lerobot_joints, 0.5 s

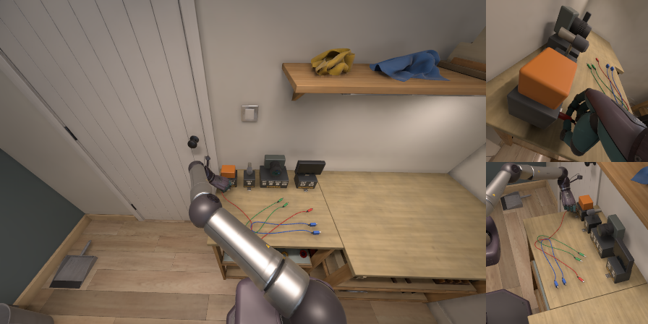R joints -52 84 -45 39 13 82 129, 616 286 29, 15 -1 -99, -6 -100 0, 0, tips 17 37 105, 19 57 107, 6 45 63, -10 43 56, -22 42 51. Torso joints 690. Base. Camera 25 158 801, 73 2 -68, 3 -100 0
{"j1.pos": -51.7, "j2.pos": 84.2, "j3.pos": -45.4, "j4.pos": 39.3, "j5.pos": 12.9, "j6.pos": 81.9, "j7.pos": 128.7, "grip.pos": 0, "thumb_x.pos": 16.8, "thumb_y.pos": 37.1, "thumb_z.pos": 105.1, "index_x.pos": 18.8, "index_y.pos": 56.7, "index_z.pos": 107.3, "middle_x.pos": 6.5, "middle_y.pos": 45.2, "middle_z.pos": 63.0, "ring_x.pos": -9.7, "ring_y.pos": 43.2, "ring_z.pos": 55.6, "little_x.pos": -22.2, "little_y.pos": 42.1, "little_z.pos": 50.6, "t1.pos": 690.3, "forward.pos": 0.0, "left.pos": 0.0, "turn_left.pos": 0.0}

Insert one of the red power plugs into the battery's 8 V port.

{"j1.pos": -50.3, "j2.pos": 85.2, "j3.pos": -45.4, "j4.pos": 36.2, "j5.pos": 13.2, "j6.pos": 83.6, "j7.pos": 129.6, "grip.pos": 0, "thumb_x.pos": 20.3, "thumb_y.pos": 55.2, "thumb_z.pos": 93.7, "index_x.pos": 22.7, "index_y.pos": 37.9, "index_z.pos": 94.0, "middle_x.pos": 6.5, "middle_y.pos": 45.2, "middle_z.pos": 63.0, "ring_x.pos": -9.8, "ring_y.pos": 42.5, "ring_z.pos": 55.9, "little_x.pos": -21.9, "little_y.pos": 42.1, "little_z.pos": 50.5, "t1.pos": 690.3, "forward.pos": 0.0, "left.pos": 0.0, "turn_left.pos": 0.0}
